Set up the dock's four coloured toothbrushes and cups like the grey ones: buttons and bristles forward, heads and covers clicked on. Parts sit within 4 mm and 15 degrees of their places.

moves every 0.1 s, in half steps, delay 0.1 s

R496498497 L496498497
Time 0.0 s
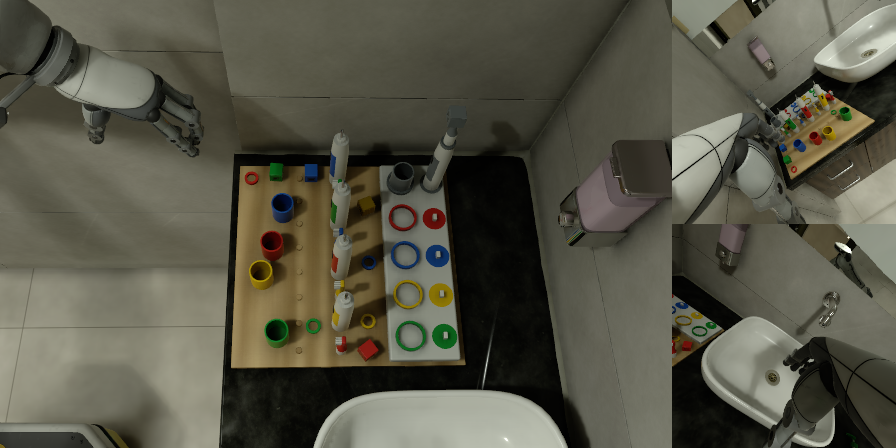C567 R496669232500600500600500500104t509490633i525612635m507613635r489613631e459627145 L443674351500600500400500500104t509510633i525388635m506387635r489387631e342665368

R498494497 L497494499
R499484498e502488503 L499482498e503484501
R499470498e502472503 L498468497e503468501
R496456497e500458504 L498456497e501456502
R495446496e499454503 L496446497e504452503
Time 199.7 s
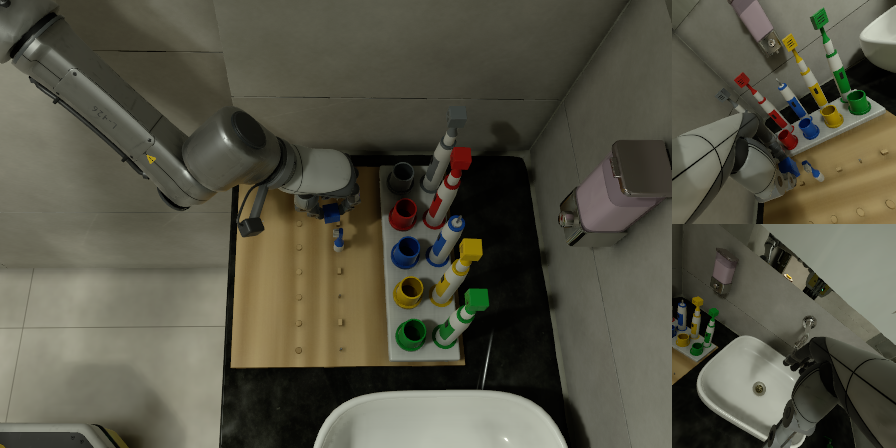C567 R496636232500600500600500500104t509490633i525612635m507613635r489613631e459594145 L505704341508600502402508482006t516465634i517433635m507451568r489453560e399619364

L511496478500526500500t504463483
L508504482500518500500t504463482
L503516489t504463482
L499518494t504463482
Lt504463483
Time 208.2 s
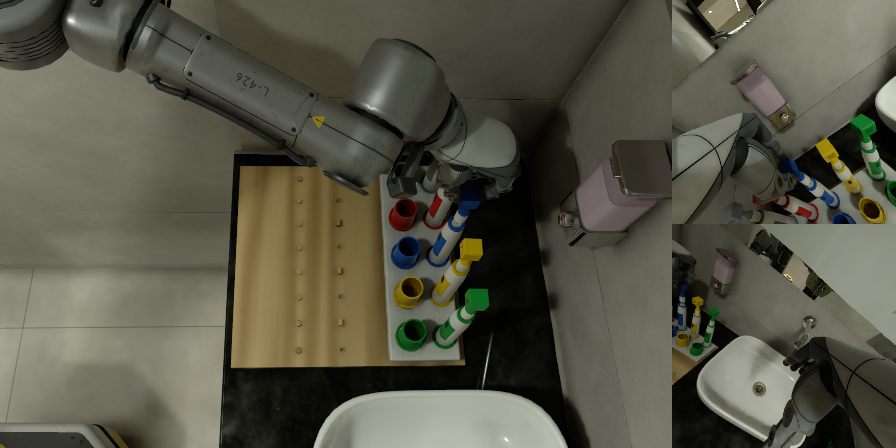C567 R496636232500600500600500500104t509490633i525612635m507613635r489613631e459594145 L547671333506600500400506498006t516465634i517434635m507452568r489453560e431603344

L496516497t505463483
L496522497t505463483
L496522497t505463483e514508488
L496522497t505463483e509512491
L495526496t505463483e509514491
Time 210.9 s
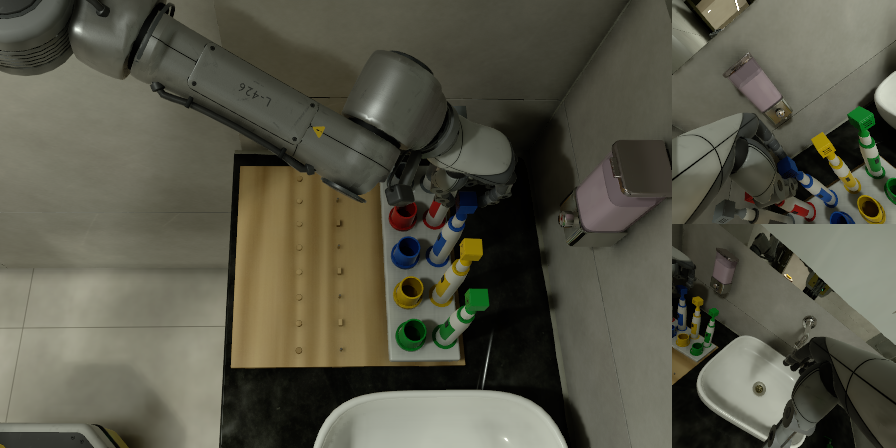C567 R496636232500600500600500500104t509490633i525612635m507613635r489613631e459595145 L547676333506600500400506498017t515472633i516426635m507452569r489455563e432605343

L496486497m500500507r500501506
L496468497t500499500m500500502r500500504
L492456498m500500502r500500503
L485458497m500500502
L469464494499500503500
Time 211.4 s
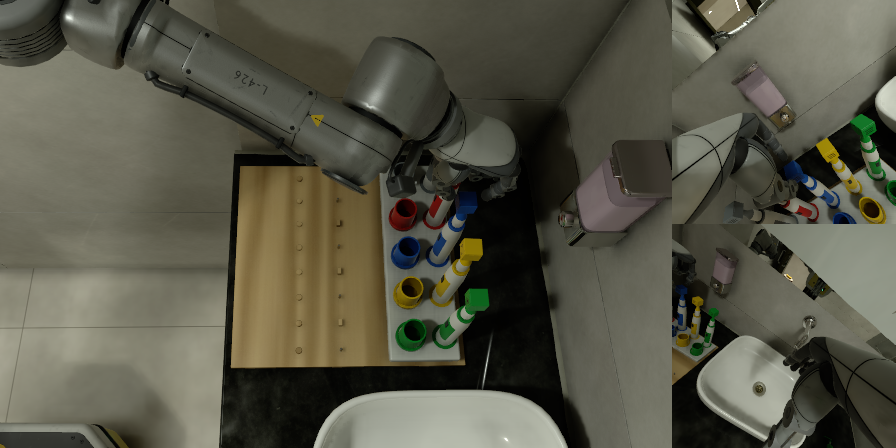C567 R496636232500600500600500500104t509490633i525612635m507613635r489613631e459594145 L546670333506600500400506498018t515473634i517425635m507453576r489457571e431602344

L447472495500500504500m500500502
L429478496500500504500m500500502
L418482498499500507500e451472535
L423486497
L438488496498502505500
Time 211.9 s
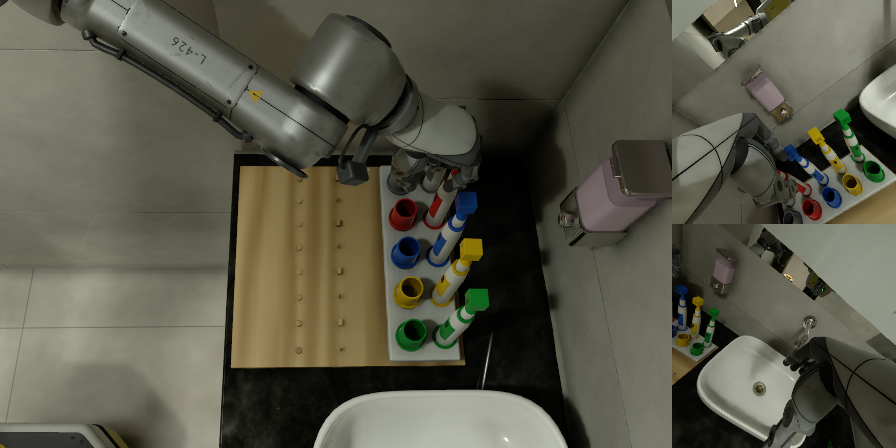C567 R496636232500600500600500500104t509490633i525612635m507613635r489613631e459594145 L531664333502600500400502498018t515473634i517425635m507453579r489457571e420596352

L460492497
hold
L494498497
L498498497
hold
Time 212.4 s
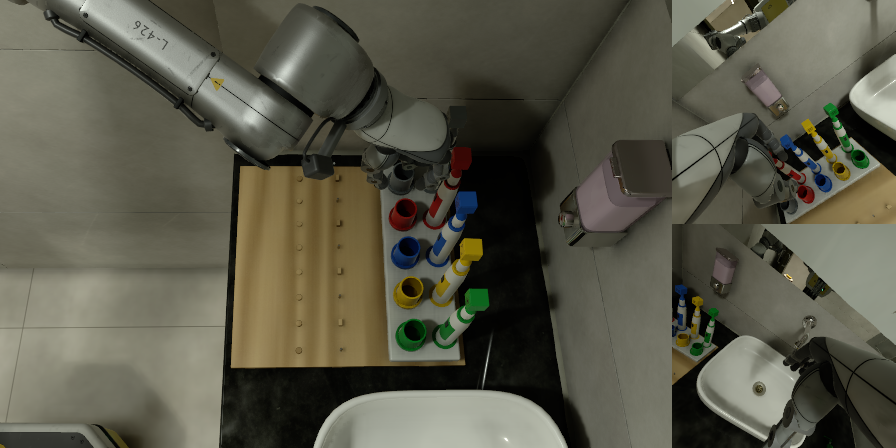C567 R497636232500600500600500500104t509490633i525612635m507613635r489613631e459594145 L524663333500600500400500498018t515473634i517425635m507453579r489457571e414593356

hold
hold
hold
hold
hold
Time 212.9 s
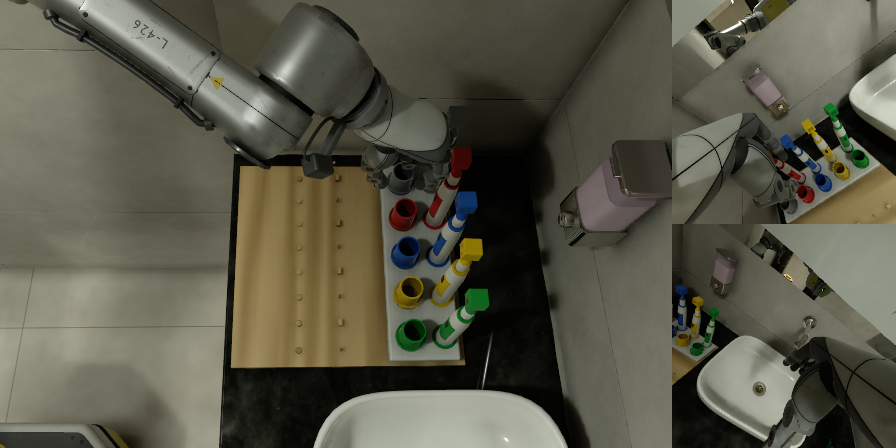C567 R496636232500600500600500500104t509490633i525612635m507613635r489613631e459594145 L524663333500600500400500498018t515473634i517425635m507453579r489457571e414593356

hold
hold
hold
hold
hold
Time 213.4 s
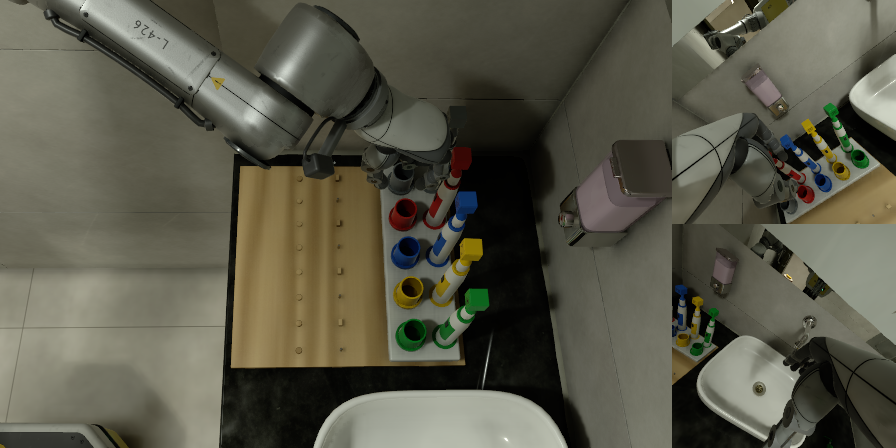C567 R496636232500600500600500500104t509490633i525612635m507613635r489613631e459594145 L524663333500600500400500498018t515473634i517425635m507453579r489457571e414593356

done
